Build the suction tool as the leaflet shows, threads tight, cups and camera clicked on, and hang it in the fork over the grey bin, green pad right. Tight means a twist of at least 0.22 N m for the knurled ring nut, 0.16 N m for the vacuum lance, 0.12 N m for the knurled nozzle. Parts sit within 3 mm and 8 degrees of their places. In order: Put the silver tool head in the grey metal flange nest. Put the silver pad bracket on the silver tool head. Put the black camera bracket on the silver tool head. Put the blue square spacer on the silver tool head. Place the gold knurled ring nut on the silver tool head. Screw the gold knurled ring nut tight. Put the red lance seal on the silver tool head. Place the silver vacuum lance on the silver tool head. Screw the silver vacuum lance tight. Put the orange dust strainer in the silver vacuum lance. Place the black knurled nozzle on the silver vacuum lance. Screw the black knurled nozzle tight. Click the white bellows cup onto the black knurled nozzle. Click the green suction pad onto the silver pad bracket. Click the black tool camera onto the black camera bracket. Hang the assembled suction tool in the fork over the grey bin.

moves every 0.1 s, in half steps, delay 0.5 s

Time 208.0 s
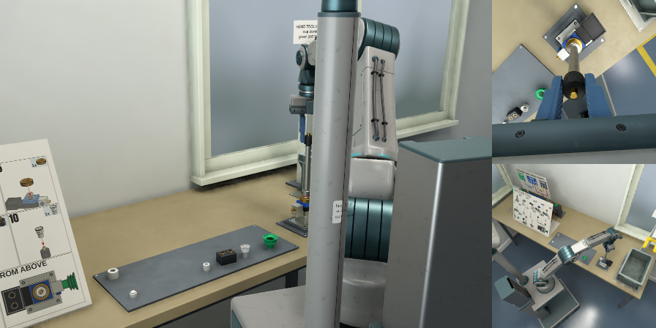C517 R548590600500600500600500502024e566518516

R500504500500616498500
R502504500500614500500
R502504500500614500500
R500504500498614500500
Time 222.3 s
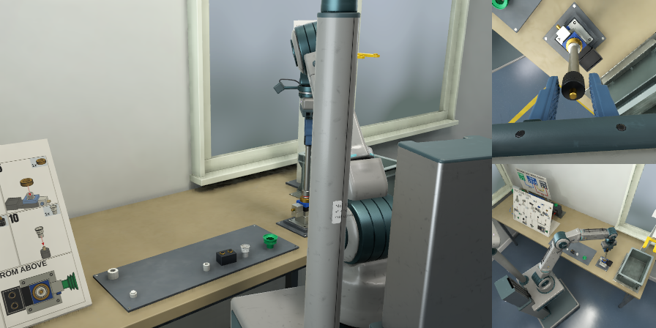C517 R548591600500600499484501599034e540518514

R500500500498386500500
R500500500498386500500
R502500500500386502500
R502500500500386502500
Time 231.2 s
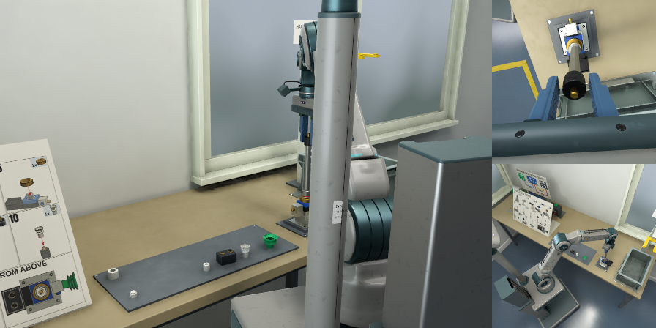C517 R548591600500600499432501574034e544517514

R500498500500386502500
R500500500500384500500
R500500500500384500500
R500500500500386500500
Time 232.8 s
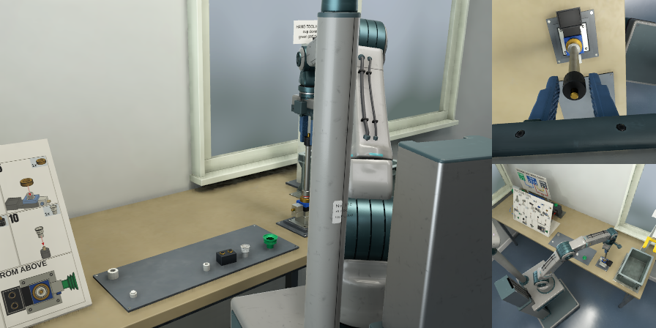C517 R548591600501600500569499428034e561517515

hold
hold
hold
R500500500500500500466
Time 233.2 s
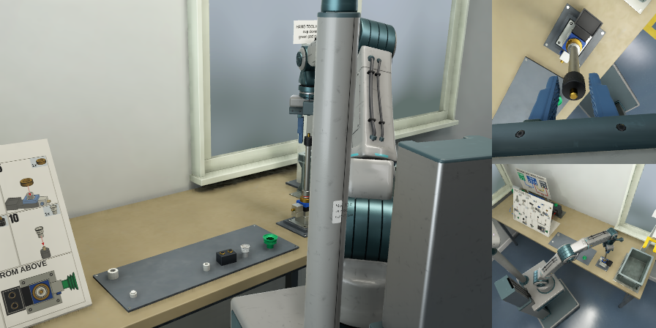C517 R548591600500600499600500493034e565518516

hold
hold
hold
R500500500500518500500
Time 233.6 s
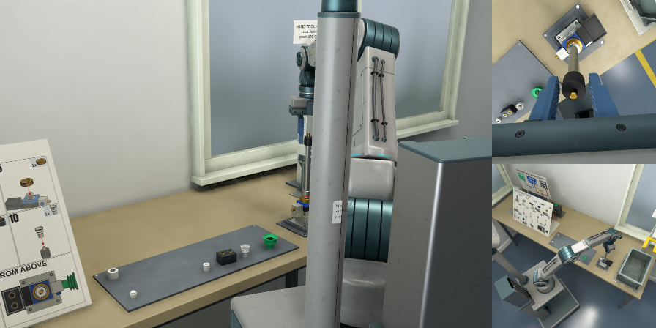C517 R548591600500600499600500508034e566518516

R500500500500546500500
R500500500500578498500
R500500500500598498500
R500500500500610498500
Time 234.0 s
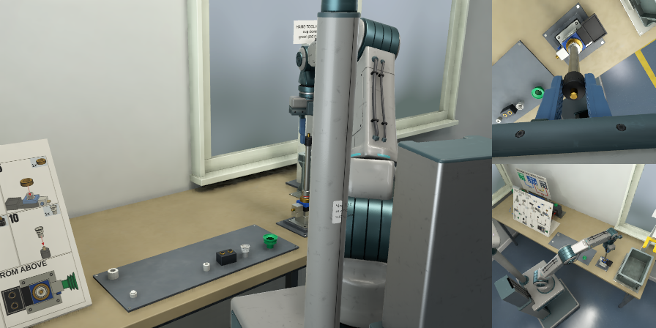C517 R548591600500600499600500508024e566518516

R500500500500614498500
R500500500500614498500
R500500500500614498500
R500500498500614498500
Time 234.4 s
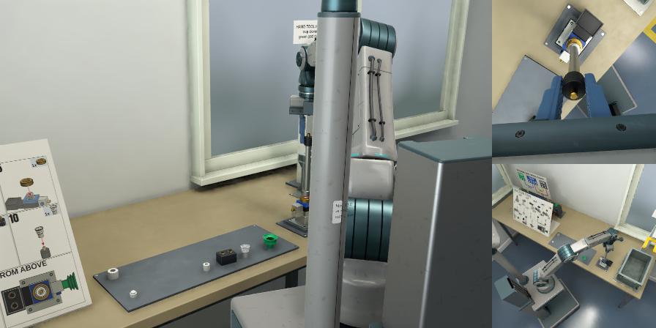C517 R548591600500600500593500463024e563518515

R500500498498616500500
R500500500498616500500
R500500500498614500500
R500500498499614498500
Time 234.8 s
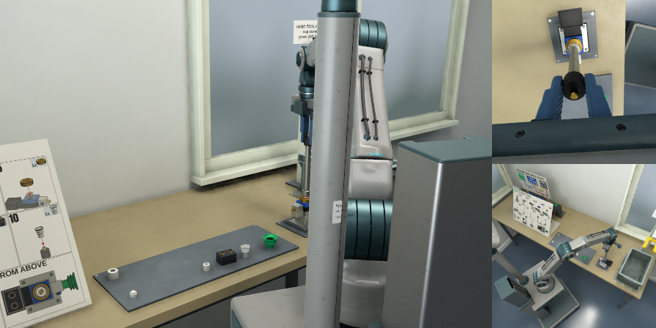C517 R548591600500600500540500408024e559517515

R500500498498614500500
R500500500498614500500
R500500500500614500500
R500500500500616500500
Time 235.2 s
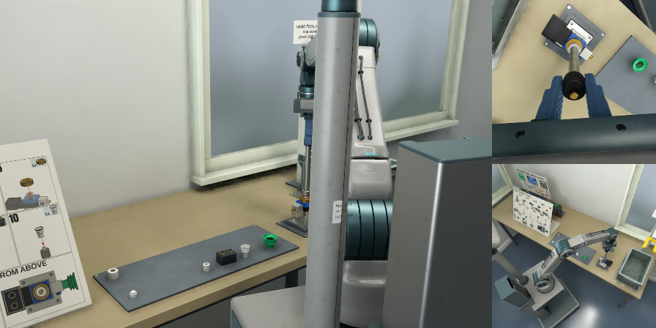C517 R548591600500600500462500407024e554517514

R500500500500616500500
R500500500498614500500
R500500500500614500500
R500500500500614500500
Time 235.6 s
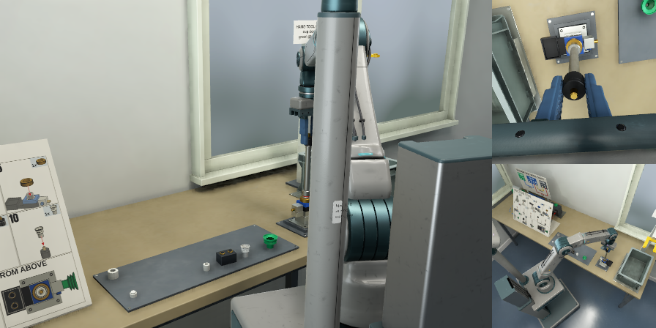C517 R548591600500600499408500461024e550517514

R500500500500616500500
R500500500500614498500
R500500500500614498500
R500500500500614500500
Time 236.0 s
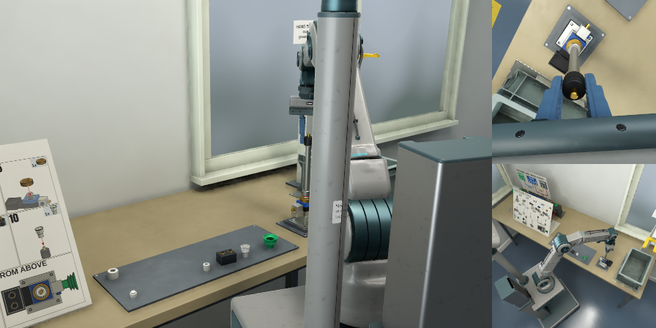C517 R548591600500600499408500539024e546517514

R500500500500616500500
R500500500500616500500
R500500500500614498500
R500500500498614500500
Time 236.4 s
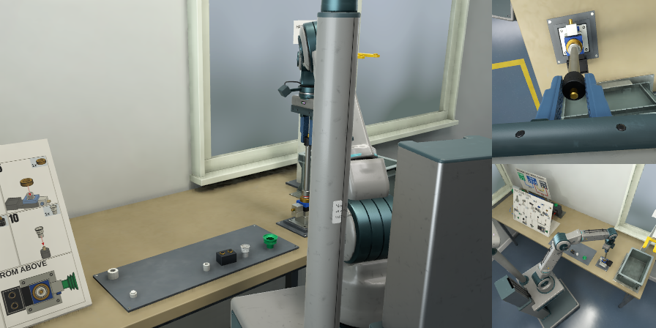C517 R548591600500600499462500593024e541518514

R500500500500614500500
R502500500500614500500
R500500500500616498500
R500500500499610498500
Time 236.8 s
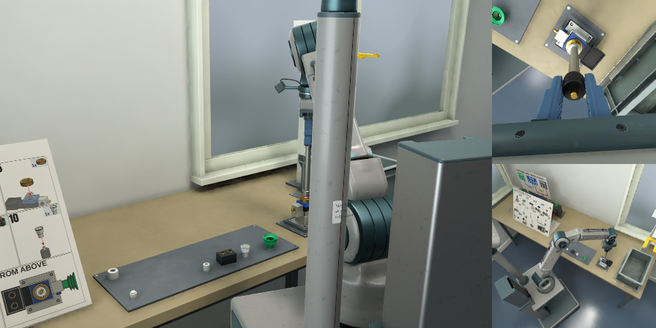C517 R548591600500600500540500592024e536519514

R500500500500596500500
R502500500500570500500
R500500500500538500500
hold
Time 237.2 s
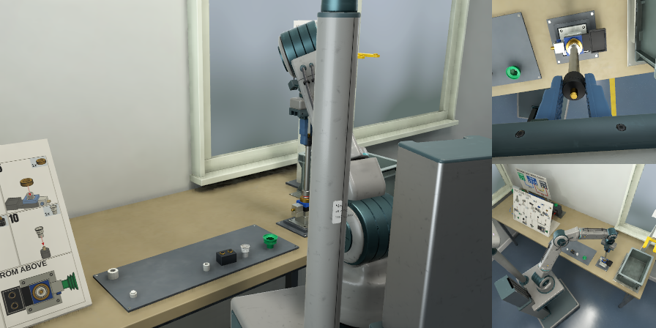C517 R548591600500600500593500537025e531521515

R500500500
hold
R500500500500500500515
R500500500500500500510
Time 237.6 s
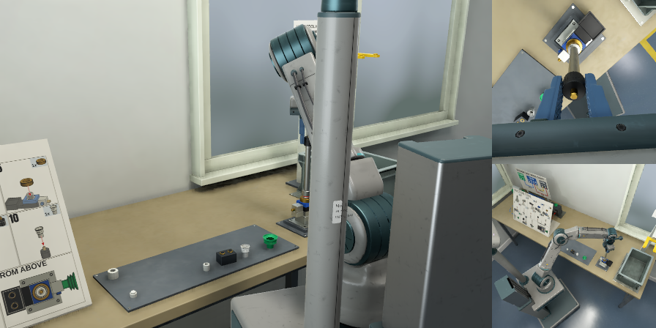C517 R548591600500600500599500489025e528523515

hold
hold
hold
hold
R500500500500470500500
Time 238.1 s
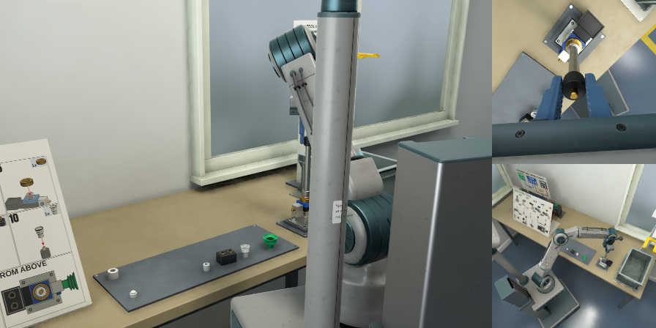C517 R548591600500600499599500488036e528523515

R500500500500438500500
R502500500500410500500e515492497
R500500500500398500500
R500500500500390500500
R500498498500388502500
R500500498500388502500
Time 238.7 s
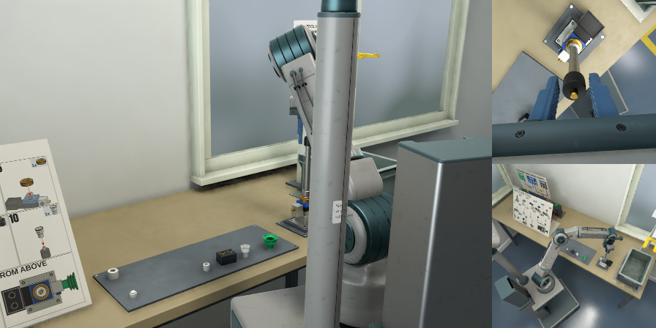C517 R548591600500600499600500501034e529522515

R500500500500390502500
R500500500500402500500
R500500500500418500500
R500500500500450500500
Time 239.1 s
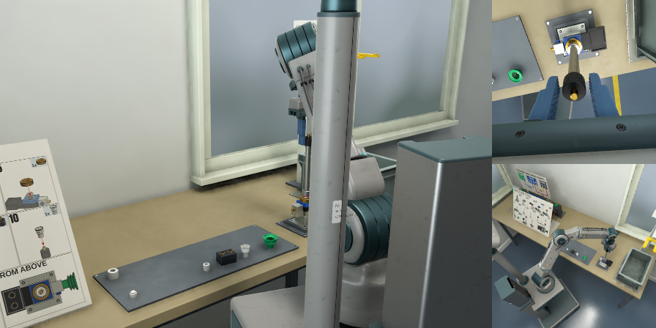C517 R548592600500600500576500565034e534520515

hold
hold
hold
R500498500500500500466
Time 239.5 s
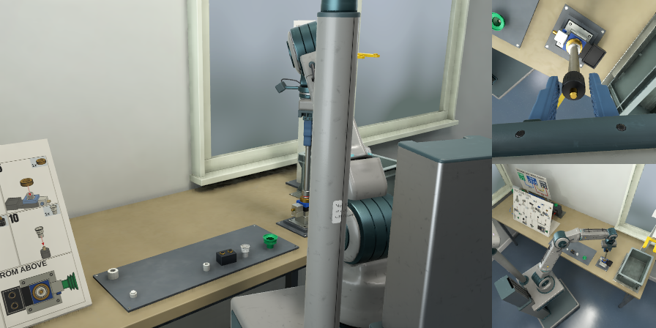C517 R548592600500600499514501599034e538519514

hold
R500500500
hold
R500500500500516500500
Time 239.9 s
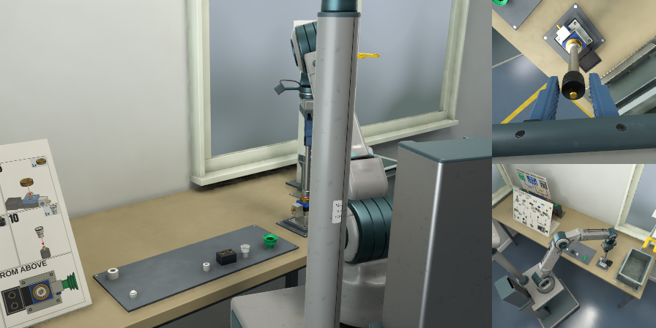C517 R548592600500600499499501600034e539518514

R500500500500546500500
R500500500500576500500
R498500500500598500500
R500500500500610500500
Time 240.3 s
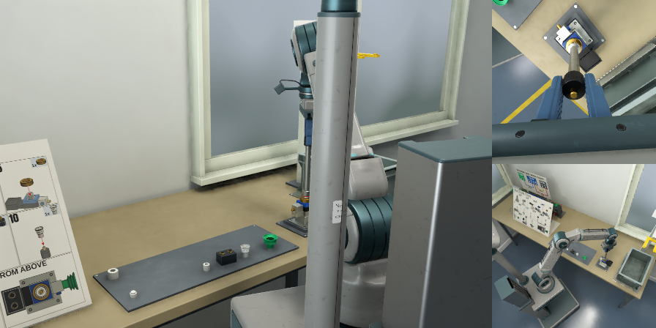C517 R548591600500600499499501600024e539518514

R500500500500614500500
R500500500500614500500
R500500500500614498500
R500500500500608498500
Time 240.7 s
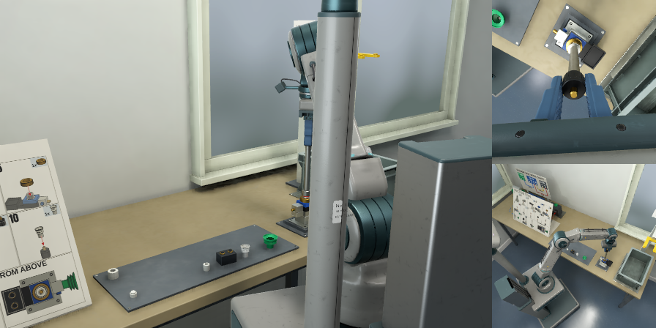C517 R548591600500600499542501591024e536519514

R500500500500594500500
R500500500500568500500
R500500500500536500500
hold
